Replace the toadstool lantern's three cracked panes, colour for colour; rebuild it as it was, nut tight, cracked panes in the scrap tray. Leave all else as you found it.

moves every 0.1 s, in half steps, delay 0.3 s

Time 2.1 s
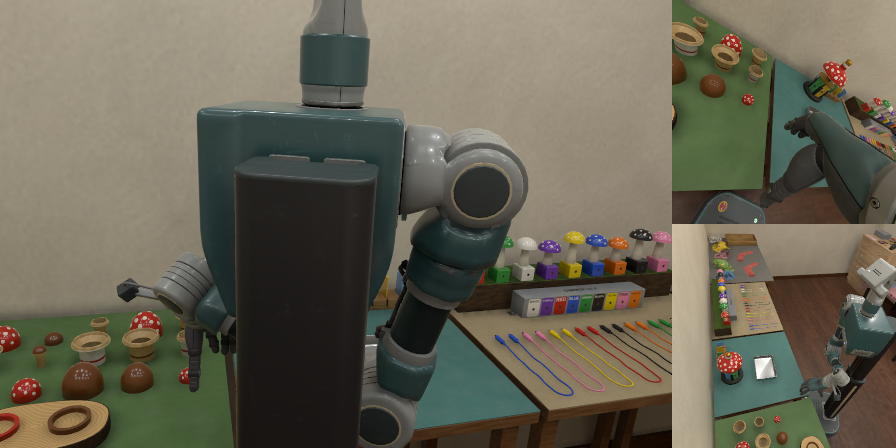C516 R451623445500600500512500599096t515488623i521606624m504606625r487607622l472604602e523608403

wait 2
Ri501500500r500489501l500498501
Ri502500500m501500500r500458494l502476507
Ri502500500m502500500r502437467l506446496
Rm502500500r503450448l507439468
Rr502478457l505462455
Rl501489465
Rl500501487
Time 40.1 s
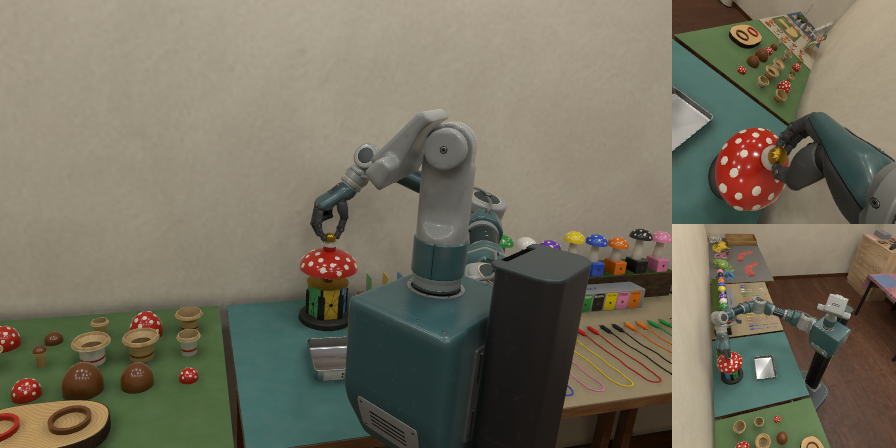C516 R501601570500600502407500463021t514526624i524564625m506560626r490542557l478542551e584573531

R510498494497488497500t501500500i500501500m500501500r500499500
Rt501499500i499502500m500501500r500499500
Rt501499500i499502500m500501500
Rt501498500i500502500m500499499
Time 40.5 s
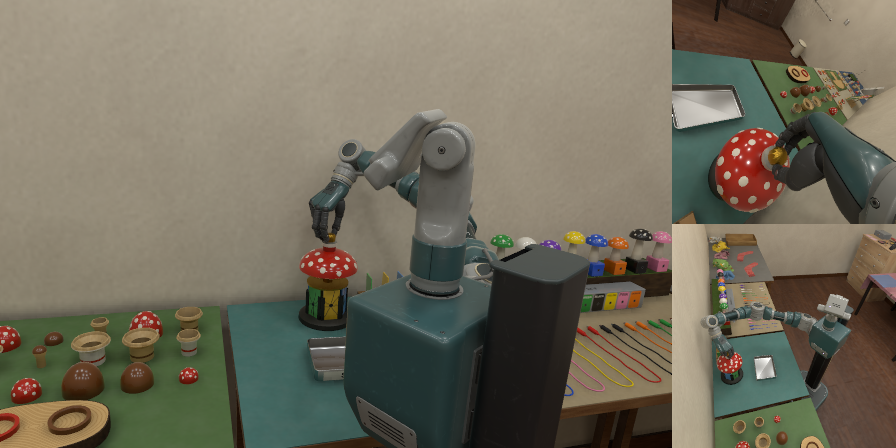C516 R501601569499600501434500425021t513526624i524563625m506560626r490543556l478542551e569572532

Rt500495500i500504500m500501498l500500501
Rt501493500i500507500m500509497r500498503l500499503
R502500495t501496500m501509497r500499506
Rt501499500m501508498r500499505l501498506
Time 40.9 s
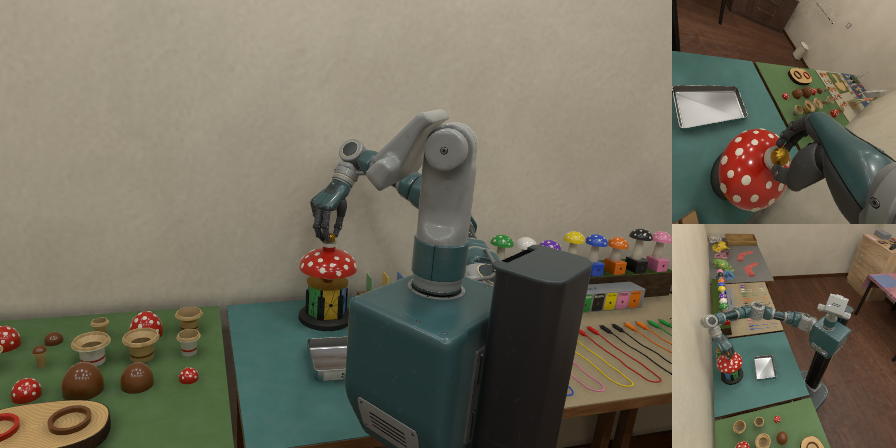C516 R502601569499600500436500423027t514524624i523567625m506567628r490542556l478542551e568571532

R500498494500502500500m500501500l500499504
R498500496500536500500m500498501r500500502l500500503
R501500497500578500500r500500502l500500502
R504498498500606500500r500500502e614508488
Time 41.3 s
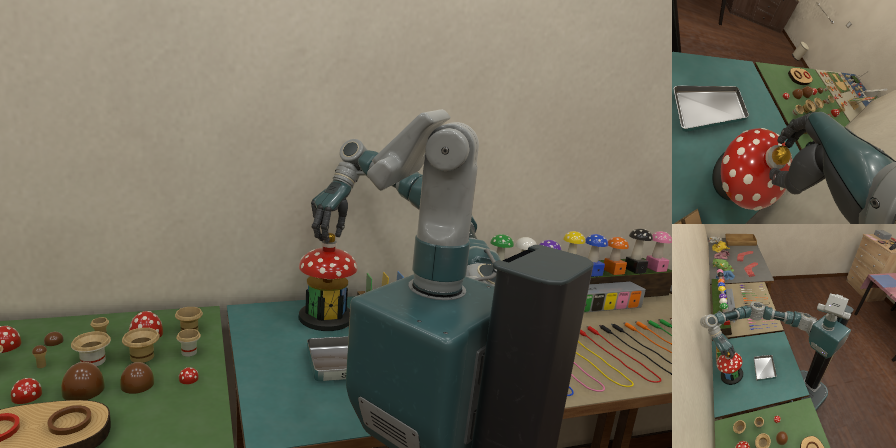C516 R502601569500600500436500423040t515519624i523573625m506575624r490540560l478541553e568571532

R502494495501614502500r500500502
R498496494501612502500r500500502l501500501
R498498494501608502500e569494478
R497498497501604502500r500500501
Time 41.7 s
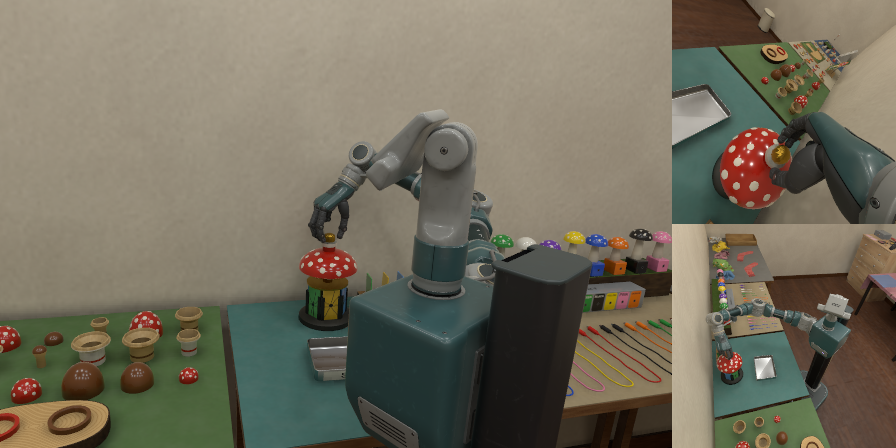C516 R502602569501600500414501449039t515520624i523574626m506574625r490540563l478540558e582572531

R498498496501604502500
R498498496499604503500e506482493
R501498497499606503500
R499496498501610502500e462462502
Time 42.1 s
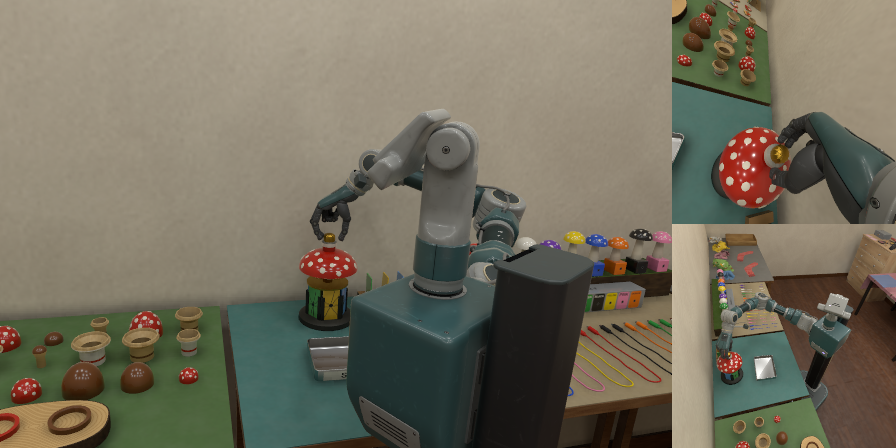C516 R502601569501600500405501531039t515520624i523574626m506574625r490540566l479539559e597571527

R499498498500612500500
R499498498500614500500
R501500497499614498500e408460507
R501500497499616498500
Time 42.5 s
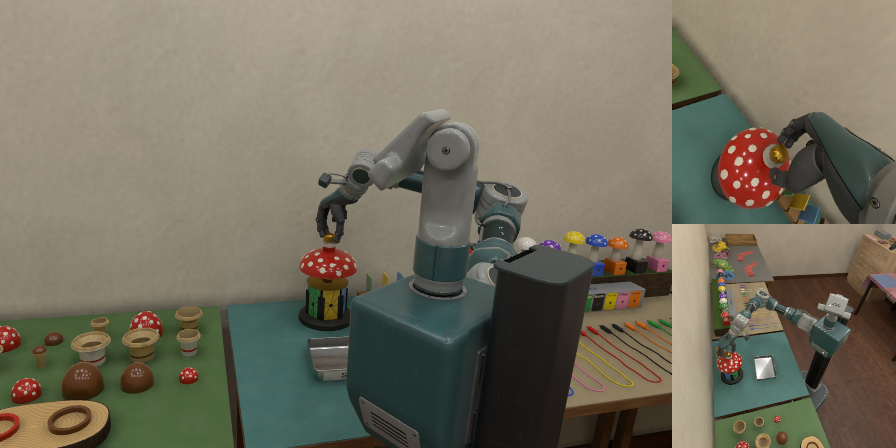C516 R502601569500600499451500587039t515520624i523574626m506574625r490540566l479540559e595566526

R501498497499616498500e394472500
R500502496497616499500t500504500i500495500m500496500e392476494
R500502496497614499500m500495500e391476486
R500500496499598498500t500504500i500495500m500495500e406478482
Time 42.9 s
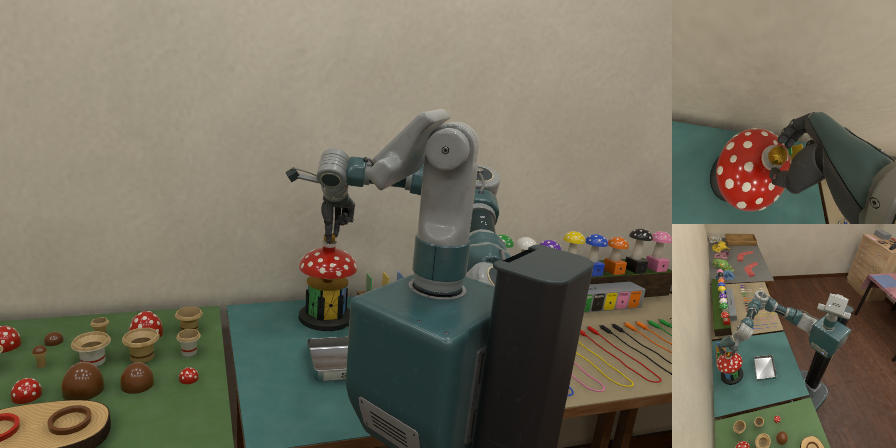C516 R502601570499600500527500596039t515520624i523574626m506574625r490540566l479540559e578558528

R500498496499558498500t500503500i500495500m500495500
Rt500498500i500495500m500495500
R503498497500502500500i500494500m500495500
Ri500494500m500495500
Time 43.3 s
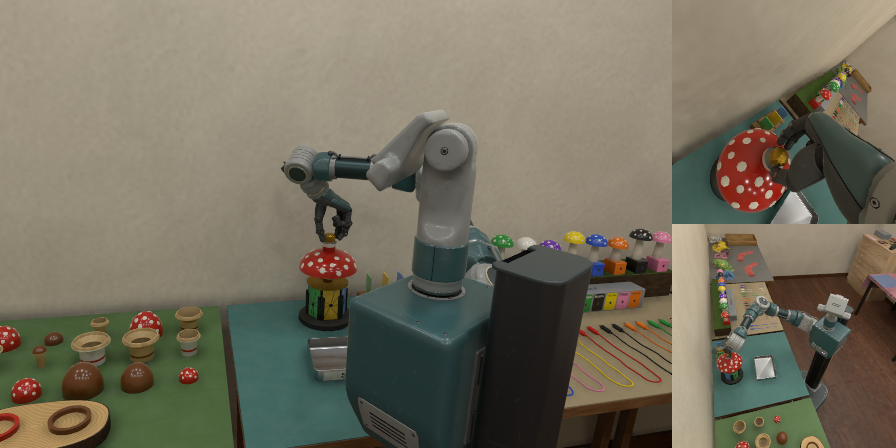C516 R502602569500600500583500556032t515522624i523569626m506570625r490540566l479540559e558553525

Ri500494500m500495500
R498500496500486500500i500499499m500495500
R498500496500470500500i500500499m500495500
R498498496500438500500t501506500i499494499m500498499e552490500
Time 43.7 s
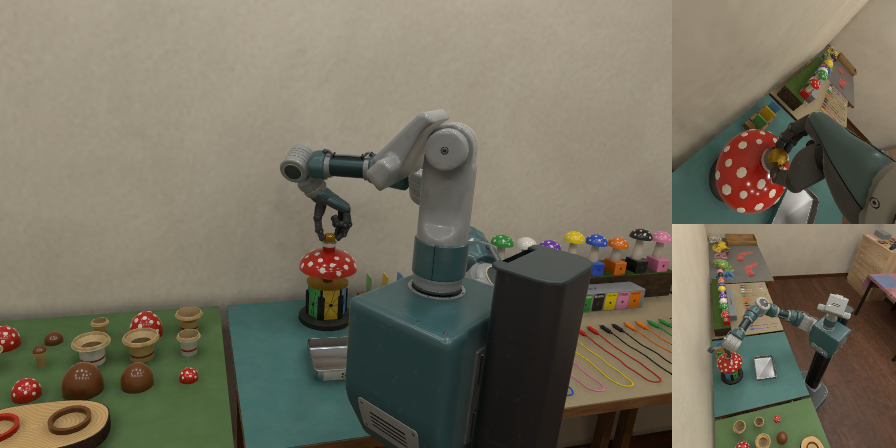C516 R503601569500600500591500542027t515521624i524563626m506563625r490540566l479540559e556553525

R498498496501406502500t501514498i499490498m500495497r500500498l500500498
R498498496501386502500t502520495i498487496m499492495r500500497
R496498495500380500500t501519495i498486495m499491495r500500497l501500497e609520503
R495498493500380500500m499492496r500500497
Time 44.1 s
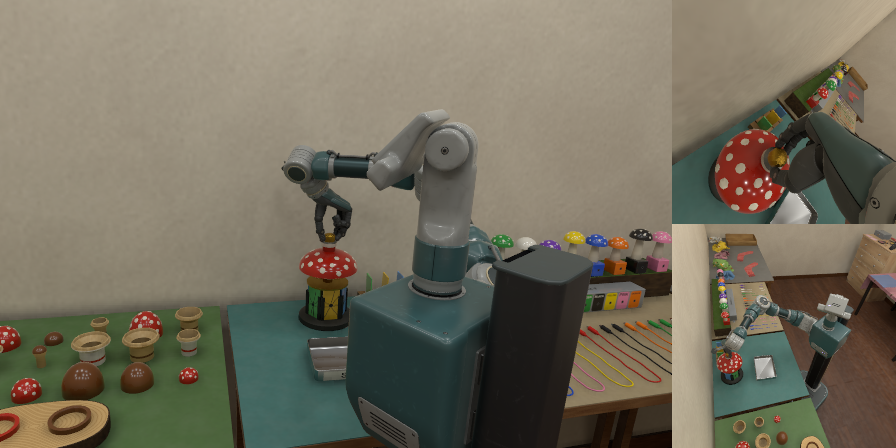C516 R503601570500600500580500560025t515521624i524562626m506560626r490540566l479540559e561552525

R497498493501380502500t501517496i497485495r500500497l501500498e605542498
R496498491501382502500r500500497l500500498e594548496
R498496490500384500500t502516496r500500497l500500498e576552497
R498496490500388500500e556550499
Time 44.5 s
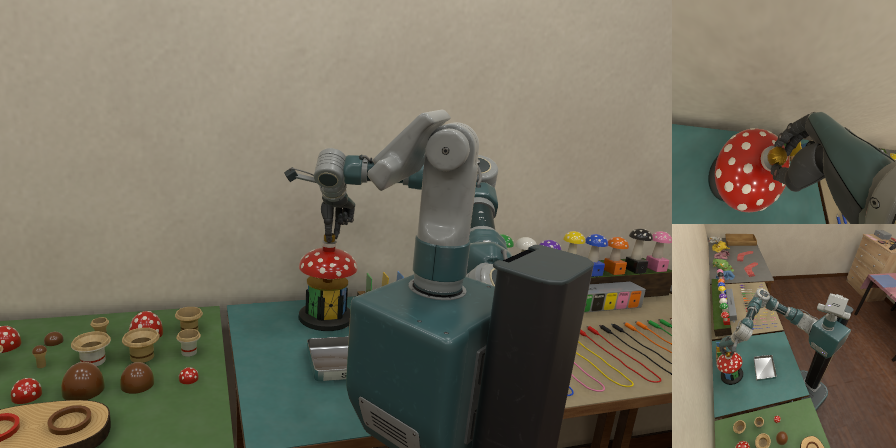C516 R503601570501600500522500597021t515525624i525562626m506559624r490540563l479540557e581554526

R501498491501394502500t502515496i497483494r500501497l500501498e535540501
R501498491501398502500
R501498491500400500500
R501498493500400500500r499501499l500501499e468540522
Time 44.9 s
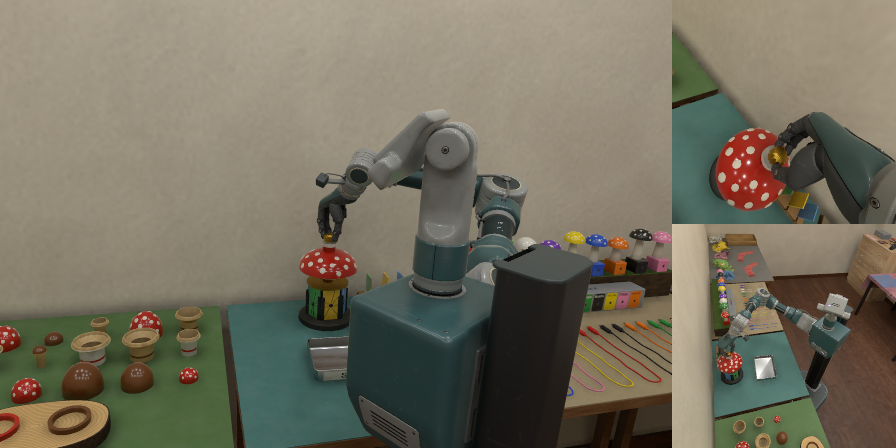C516 R502601570501600500437501578020t515526624i525563626m505560625r490540559l479540554e596564525

R504498494497396499500
R506500493497390499500
R505500491497384499500m501492497r500502499
R506500493497384499500
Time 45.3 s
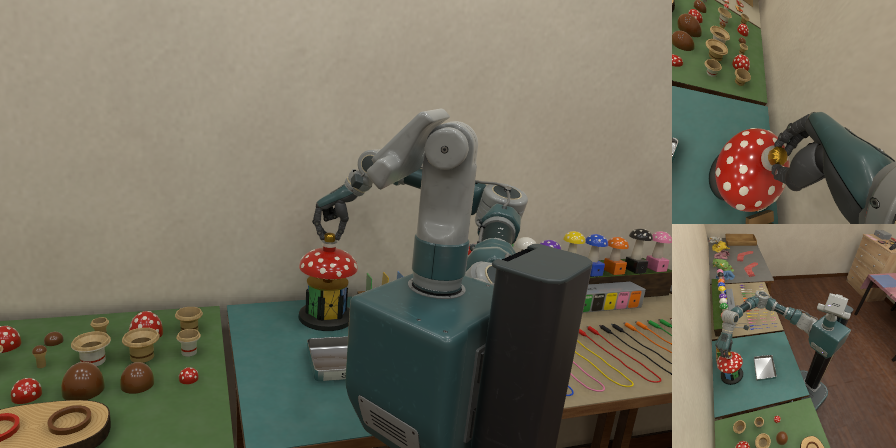C516 R501601570500600501402500519020t514526624i525563626m505560625r490541557l479541552e596570527

R506500493497406499500e390492510
R506500493497438499500t503513497i497486495m500493497e417490503
R510498494499468498500t502506499i499495499m500497499e454492499
Rt501500500i500501500m499500500
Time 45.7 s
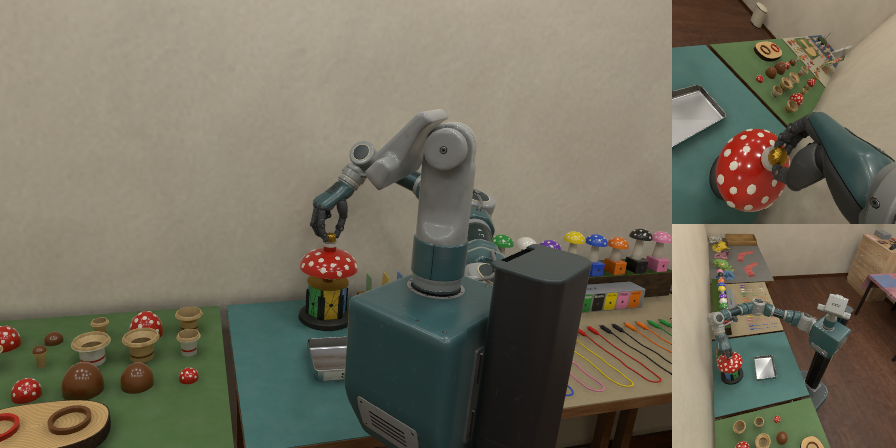C516 R501601569500600500416500445021t513526624i525562626m506560625r490543556l478542551e578572532

Rt501499500i500502500m500501500
Rt501498500i500502500m500501500
Rt501497500i500502500m500499499
Rt501496500i500505500m500501498r500499501
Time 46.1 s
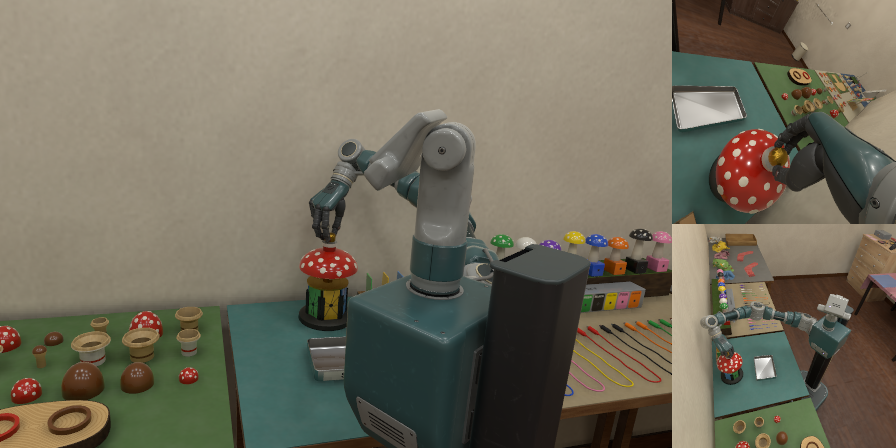C516 R501601569499600500436499423022t512525624i525562626m506561625r490543556l478542551e568570532

Rt501493500i499510499m501508498r500498504l500499504
Rt501496500m501509498l500499503
Rt501499500i499505499m501508499r500499507l501497504
R498500496500502500500t501502500m500502500l501498503
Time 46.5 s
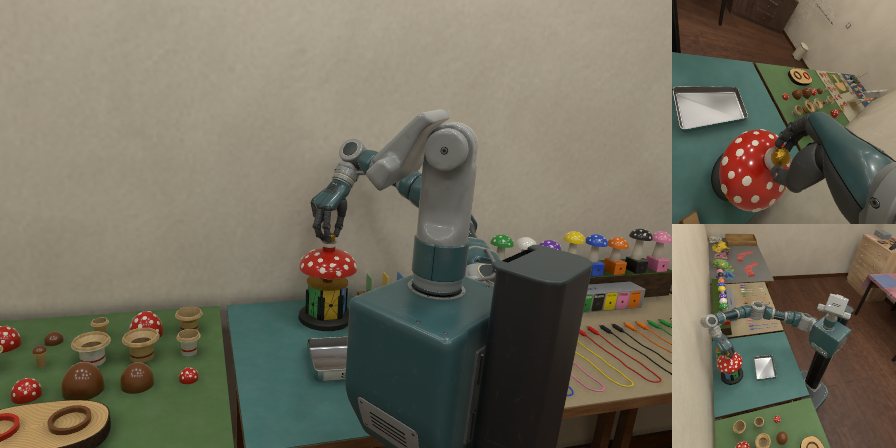C516 R502601569500600500436500423030t513522624i525566626m505567626r490543556l478542551e568570532

R498500496500536500500m500499501r500500504l501499503
R499498498502578499500i500499500m500498501r500500502
R503496497500606500500r500500502l500500502e616506487
R502496495501614502500m500499500
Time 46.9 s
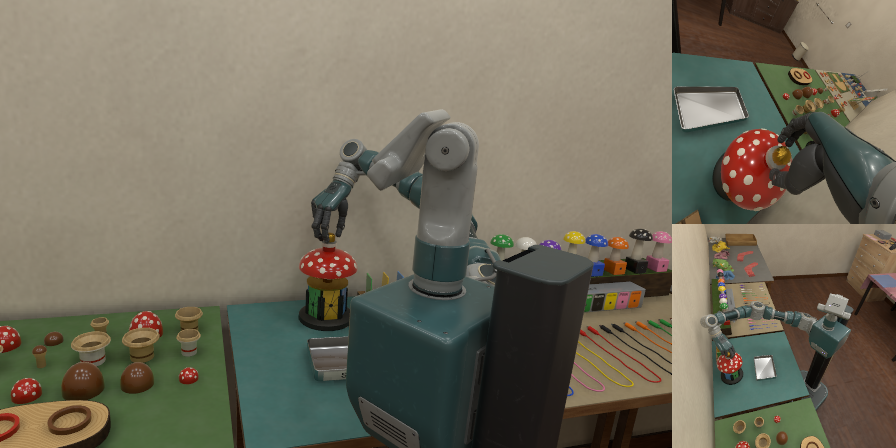C516 R502601569500600500435500424041t515519624i524574625m507576624r490541563l479539556e568571532

R498498496501612502500
R498498496501608502500e567496479
R498498496501604502500
R498496496501604502500e528480484
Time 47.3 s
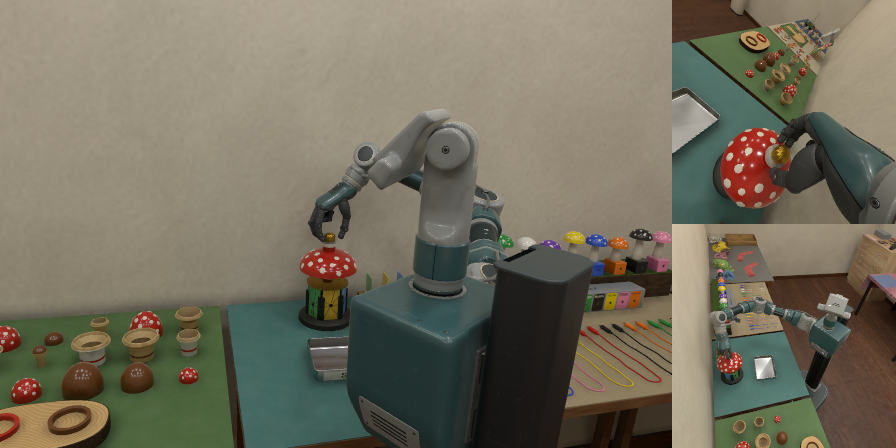C516 R502601569501600500403501476039t515520624i524573625m506574625r490541566l479539559e588571530

R498496496501604502500
R498498496501606502500
R498500496501610502500
R499498498500612500500e444458506
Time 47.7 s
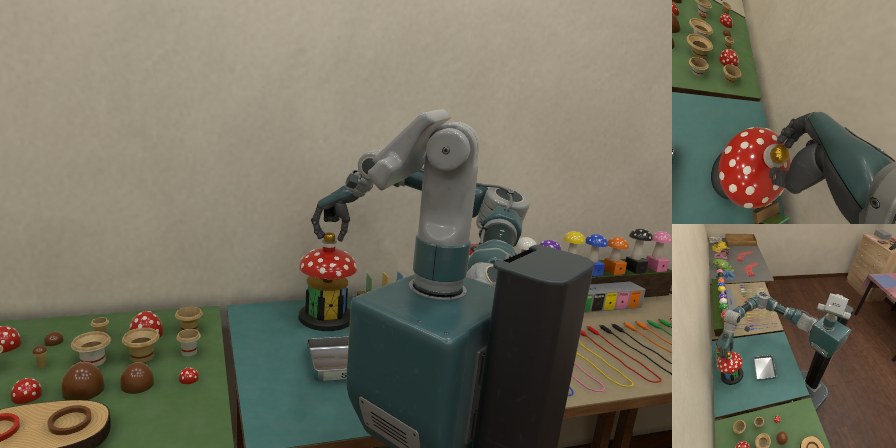C516 R502601569501600500412501548039t515520624i524573625m506574625r490541566l479539559e598569526

R499498498500614500500
R501498497500616500500e409454505
R501502497499616498500
R501498497497616499500e394474500
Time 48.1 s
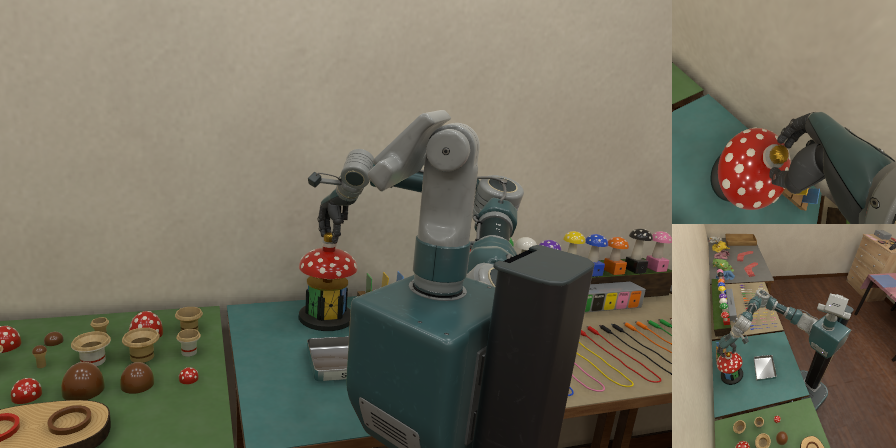C516 R502601569500600500469500595039t515520624i524573625m506574625r490541566l479539559e592563526

R501500497497614499500t500503500i500496500m500495500
R502500495497614499500t500504500e390480489
R502500495499598498500i500496500m500495500
R500496496501558497500t500499500i500496500m500495500
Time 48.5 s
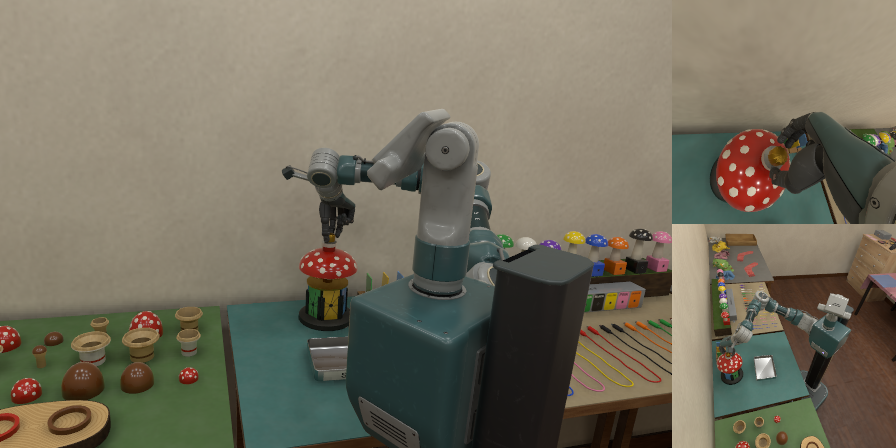C516 R502601570499600500546500589039t515520624i524573625m506574625r490541566l479539559e573555527

Ri500496500m500495500
Ri500496500m500495500
Ri500496500m500495500
Ri500496500m500495500
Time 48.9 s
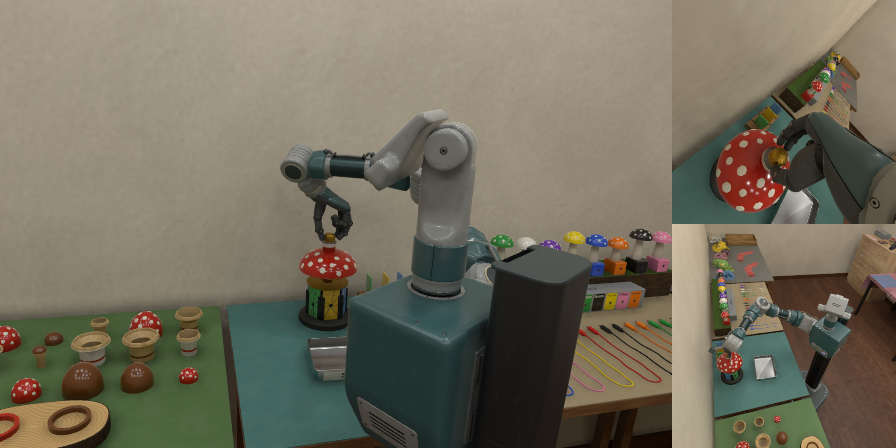C516 R502601569500600501590500543030t515523624i524568625m506568625r490541566l479539559e556553525

Ri500495500m500495500
Ri500498500m500497500
R498500496500496500500t501507499i499498499m500497498r500500499
R498500494501482502500t501515498i499495498m499494497r500500497l501501498
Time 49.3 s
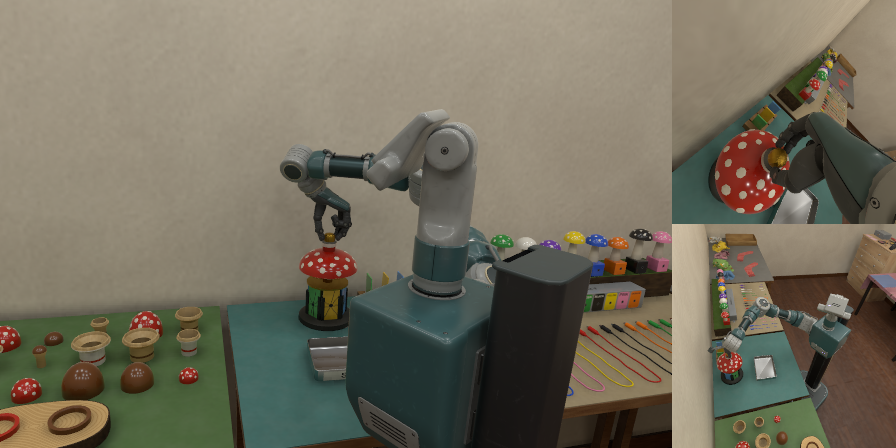C516 R503601569500600500590499543027t515521624i524564625m506562625r490541566l479539559e556553525

R498498494501460502500t502521495i498491496m499491495e530490501
R498498496500424500500t501518496r500500497l501501497
R498498496500396500500t500518495i498488496m500489495r500500497
R498498494500382500500r500500497l500500498e606512505
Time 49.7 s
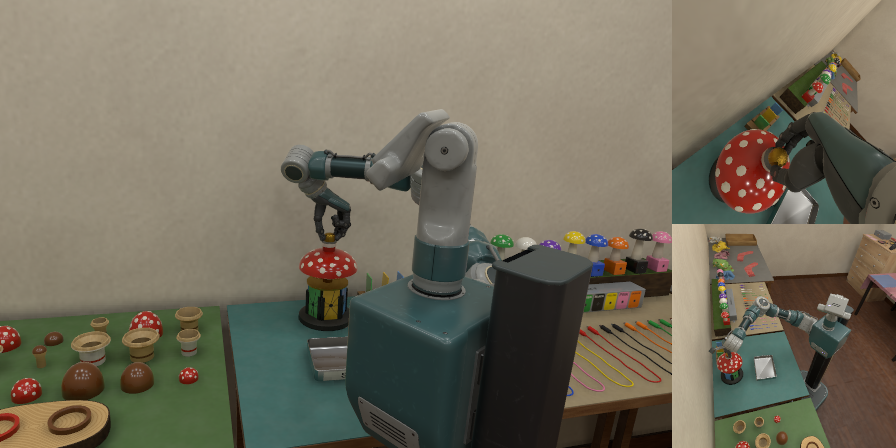C516 R503601569500600500587500550022t516524624i524563625m506560625r490541564l479539558e557553525

R497498493500382500500r500500497l500500498
R496498491500380500500
R496498491501380502500t498517496m499488495r500501497l500501498e599546499
R496498491501382502500e587546495
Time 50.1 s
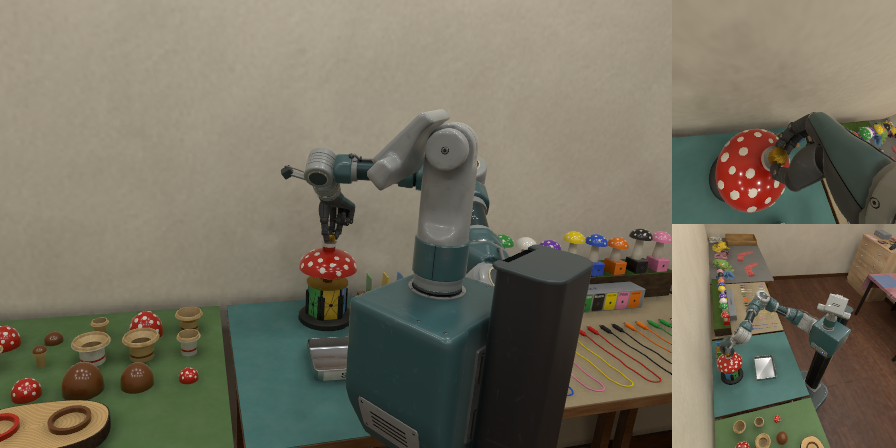C516 R503601570500600500534500594021t516525624i524563625m506560625r490541561l479540555e573553526

R497498488500386500500
R498498490500392500500r499501498l500501498
R501498491498398501500
R501498493498400501500
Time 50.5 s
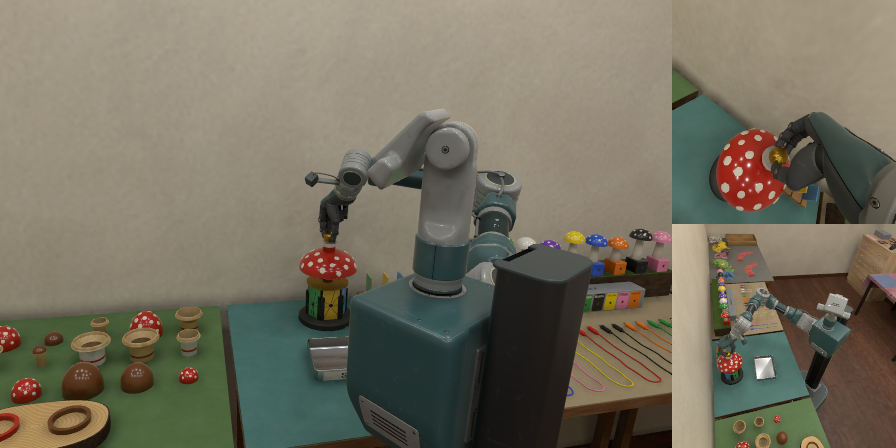C516 R502601570500600500455500589021t515526624i524563625m506561626r490541558l479541553e592560525

R501498493498402501500
R501498493498400501500e464536519
R503498492498394501500
R504498494497386499500
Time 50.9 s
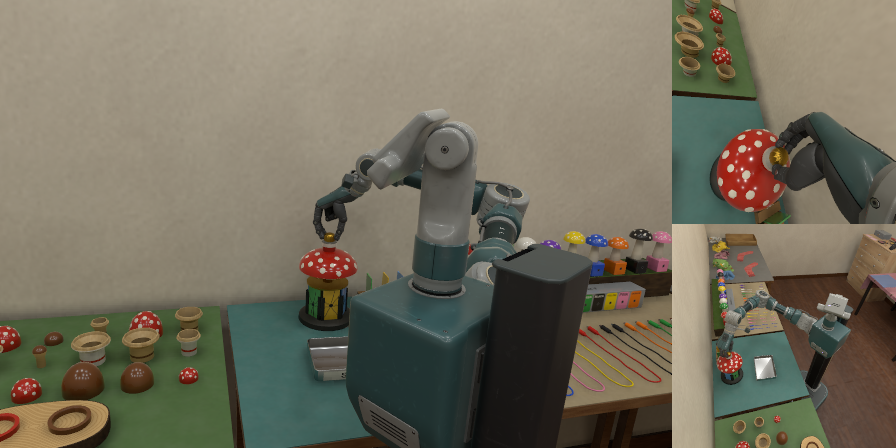C516 R501601570501600500411501545021t514526624i524563625m505561626r490542556l478541551e597568526

R504498494499382498500
R504500494497390499500e379496515
R506500493497420499500
R504498494497452499500t502511497i499492498m500491496
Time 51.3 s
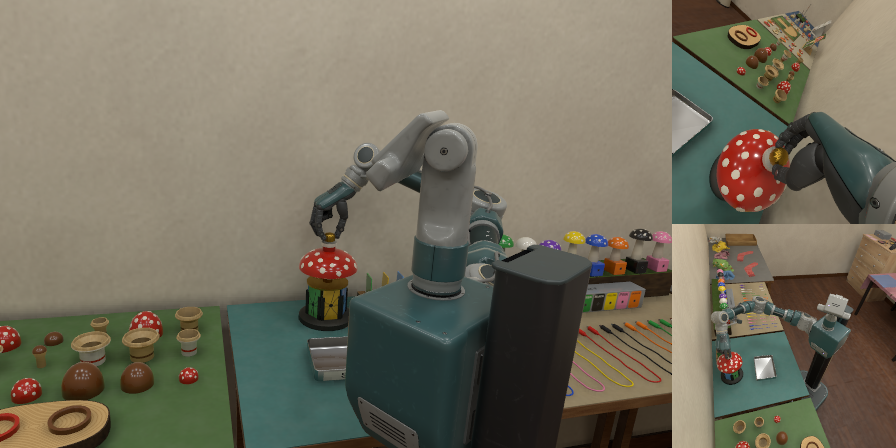C516 R501601569500600501407500464021t513526624i524562625m505561626r490542556l478541551e587573530

R505498496499478498500t500503500i500499500m500498500
Rt500499500i500501500m500501500
Rt500499500i500502500m500502500
R505500496t500498499i500502499m500501499
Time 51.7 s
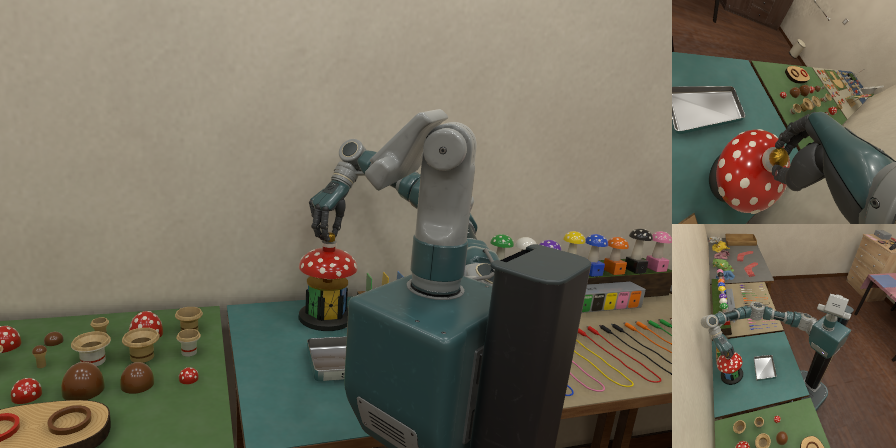C516 R501601569499600500435499424022t513525624i524562625m505561626r490542556l478541551e569572532

Rt500497500i500502500m500501499
Rt501494500i500508500m500507499r500499502l500499501
Rt501496500i500508500m501511498r501497503l501497503
Rt502499500m501510498r500499506l501498505
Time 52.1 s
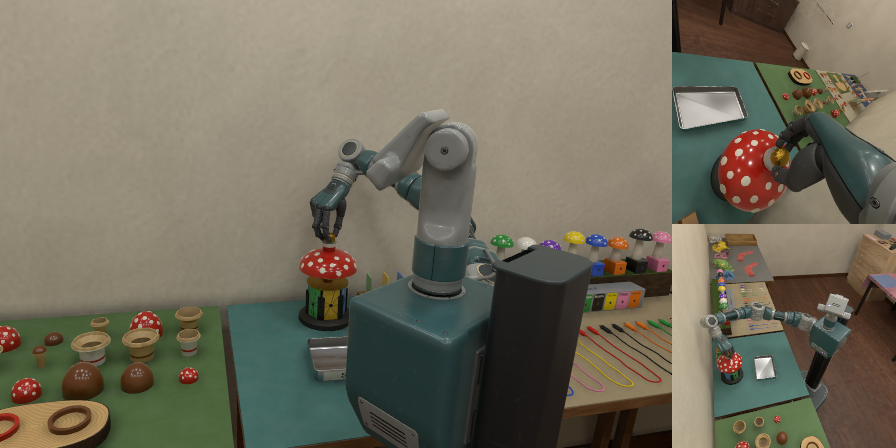C516 R502601569500600500436500423027t513523624i524565625m505565626r490542556l478541551e568572532

Rm501503500r500500504
R498500496500514500500r500499503e513496499
R498500496500552500500r500500502l500500502
R501498497501592502500m500499500r500500502
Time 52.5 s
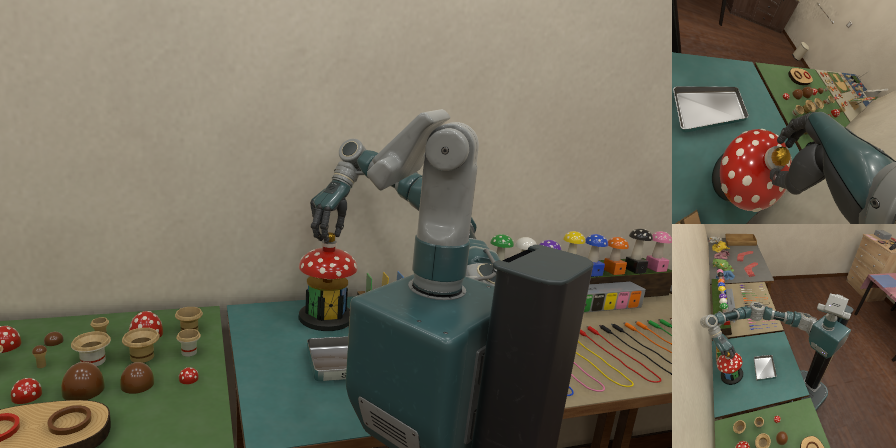C516 R502601569500600500436500423040t514519624i524573625m506576624r490540561l479539555e568572532

R503496497501612502500m500499500r500500502l500500502e617504485
R502496495501614502500r500500502
R498496494501610502500r500500502l501500502
R497496497501606502500
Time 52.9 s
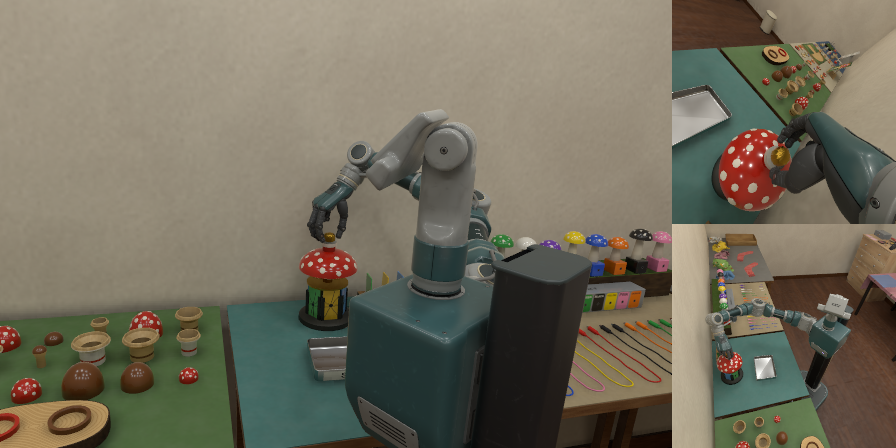C516 R502601569501600500410500456039t515520624i524573625m506574625r490540564l478539557e579572531

R497496497501604502500e535488486
R498498496501602502500
R500498496501604502500e500474494
R501498497500608500500
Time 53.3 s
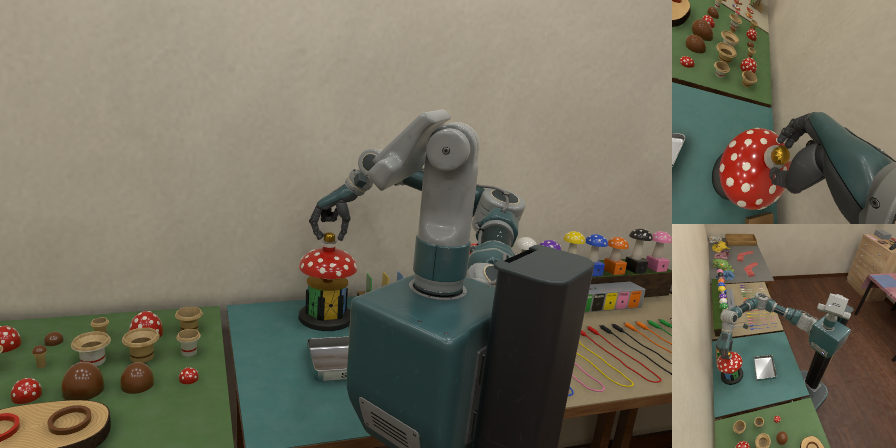C516 R502601569501600500405501530039t515520624i524573625m506574625r490540566l479539560e595571527

R499498498500610500500
R497498499500612500500e433456506
R499500498500614500500
R501498497500616500500
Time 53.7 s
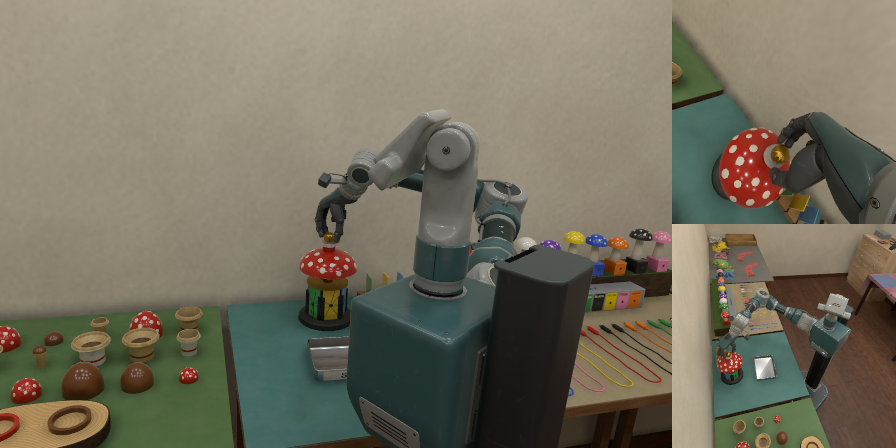C516 R502601569500600500449500586039t515520624i524573625m506574625r490540566l479539560e596566526

R501500497499616498500e397468501
R501500497499616498500m500499500
R500500496499616498500t500504500i500496500m500495500e390476491
R502500495497614499500e395482486
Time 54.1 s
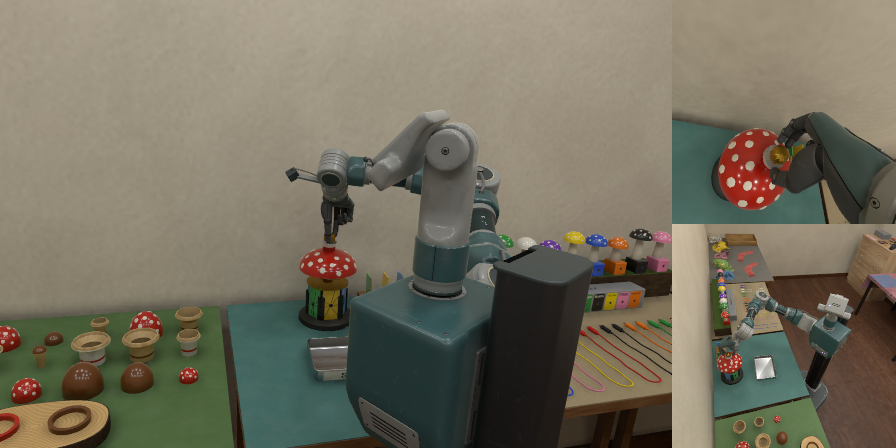C516 R502601569499600500526500597039t515520624i524573625m506574625r490540566l479539560e581558527

R500496496499582498500t500504500i500496500m500495500
R500498496499540498500t500503500i500496500m500495500
R501500497500510500500t500503500i500496500m500495500
Rt500503500i500496500m500495500
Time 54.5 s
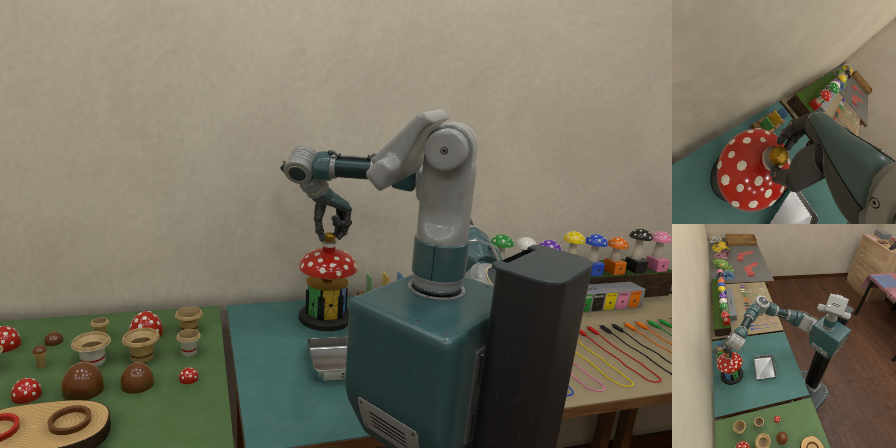C516 R502601569500600500587500550032t515523624i524570625m506569625r490540566l479539560e560553526

Rt500499500i500496500m500495500
Ri500496500m500495500
Rt500502500i499500500m500499499
Rt501511498i499498499m500497498r500500499l500500499
